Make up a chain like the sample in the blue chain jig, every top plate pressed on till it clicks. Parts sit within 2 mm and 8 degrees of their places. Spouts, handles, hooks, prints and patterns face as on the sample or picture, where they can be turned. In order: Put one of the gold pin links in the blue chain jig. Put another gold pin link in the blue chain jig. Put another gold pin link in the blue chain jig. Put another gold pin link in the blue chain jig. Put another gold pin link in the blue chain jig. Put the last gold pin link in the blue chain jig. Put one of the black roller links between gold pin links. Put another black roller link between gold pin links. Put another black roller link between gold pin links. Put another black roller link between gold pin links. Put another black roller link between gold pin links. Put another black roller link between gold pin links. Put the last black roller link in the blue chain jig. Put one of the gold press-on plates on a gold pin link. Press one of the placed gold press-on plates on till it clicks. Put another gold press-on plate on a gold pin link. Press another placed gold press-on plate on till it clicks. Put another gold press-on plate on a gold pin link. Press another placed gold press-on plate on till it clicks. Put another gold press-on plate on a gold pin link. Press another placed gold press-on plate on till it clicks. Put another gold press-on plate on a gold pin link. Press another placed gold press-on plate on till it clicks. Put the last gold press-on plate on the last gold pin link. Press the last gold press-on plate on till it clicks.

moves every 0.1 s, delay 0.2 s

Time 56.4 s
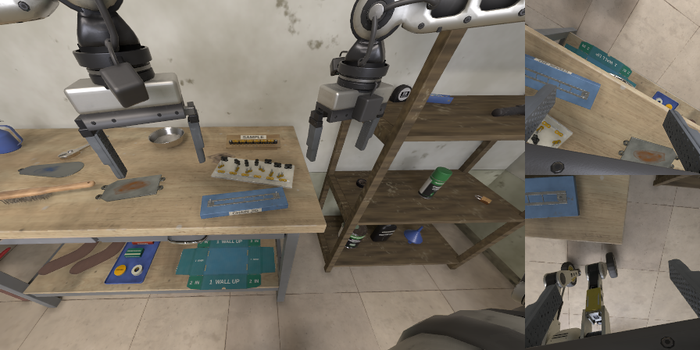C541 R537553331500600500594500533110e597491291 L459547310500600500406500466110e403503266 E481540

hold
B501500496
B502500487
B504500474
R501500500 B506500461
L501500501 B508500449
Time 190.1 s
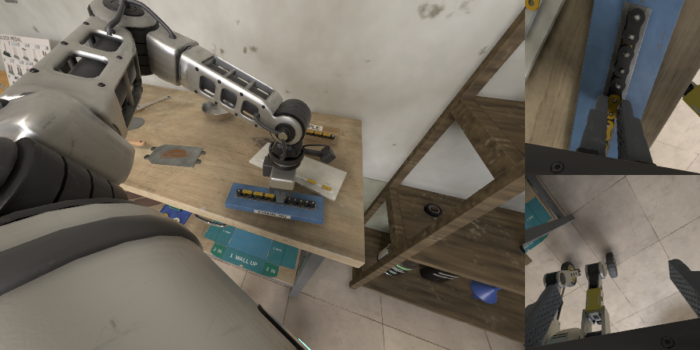C548 R606551252500600500578500438110e604488180 L511598320500600500481500402011e446518340 E539548

L500500500500500500510
L500500500500500500505
hold
L501497500
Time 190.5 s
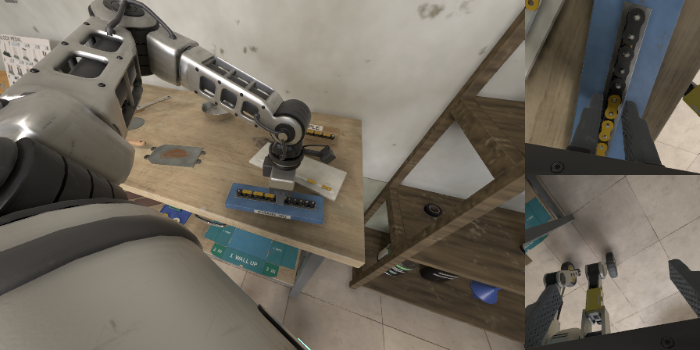C548 R606551252500600500578500438110e604488180 L511598320500600500481500402019e446518340 E539548

L501495500
hold
L500499500
hold
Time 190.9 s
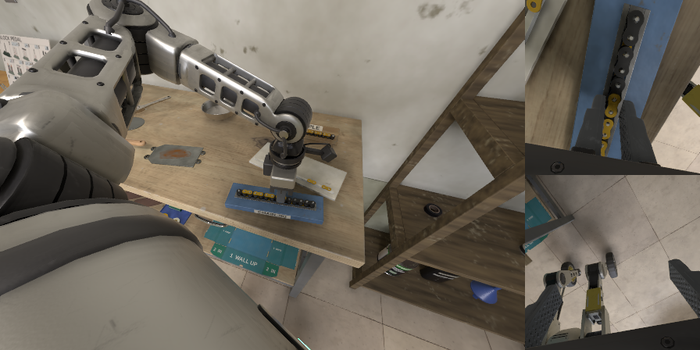C548 R606551252500600500578500438110e604488180 L511597320500600500481500402016e446518340 E539548

hold
L500500500500500500492
hold
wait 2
L500501500
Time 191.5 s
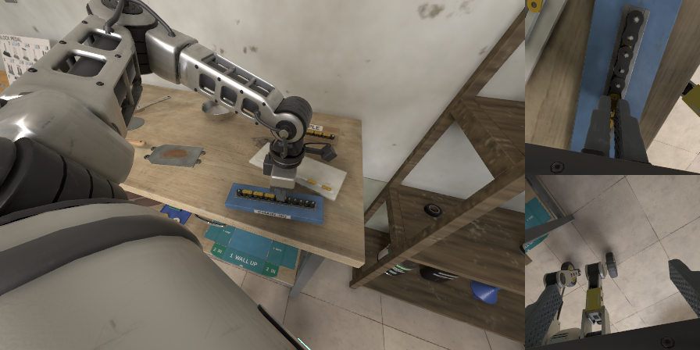C548 R606551252500600500578500438110e604488180 L511597320500600500481500402006e446517340 E539548

L500503500
L500506500
L500509500
L499513500
L499516500
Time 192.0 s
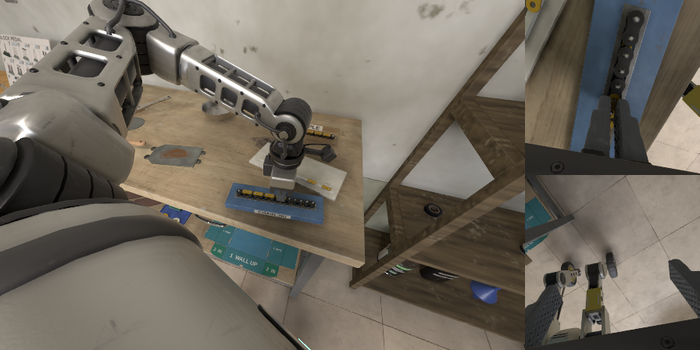C548 R606551252500600500578500438110e604488180 L511597320500600500481500402006e447518340 E539548

L499518500
hold
hold
L499507500
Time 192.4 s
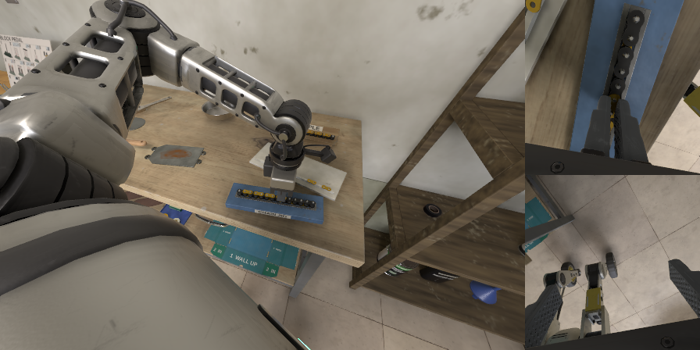C548 R606551252500600500578500438110e604488181 L512598321501600501481501402006e447518341 E539548

L500497501499501501516
L506492505499505500500
L514491509500509499500e509492500
L525496518500511500500
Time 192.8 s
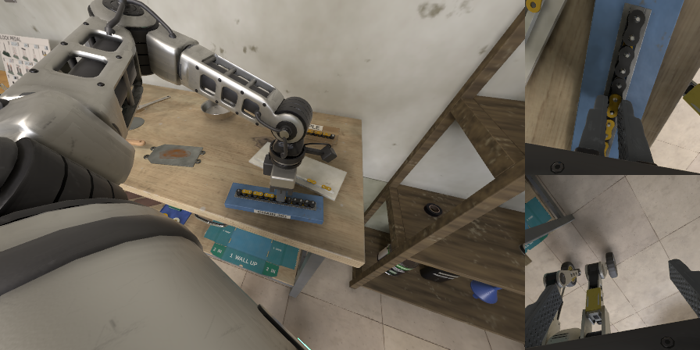C548 R606551252500600500578500438110e604488180 L511596320499600500479500402022e446518340 E539548

L536501526500513500500
L540507529500514500500
L538511528500513500500
L529510521500512499500
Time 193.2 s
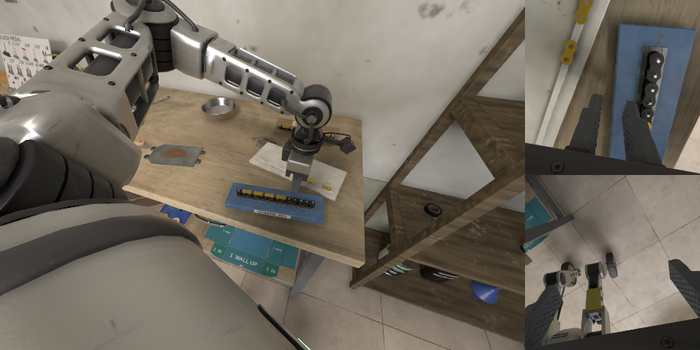C548 R606551252500600500578500438110e604488180 L524595329500600500462500407022e455517340 E539548

L518507513500511499500
L508503506
L503501502501502500500
hold
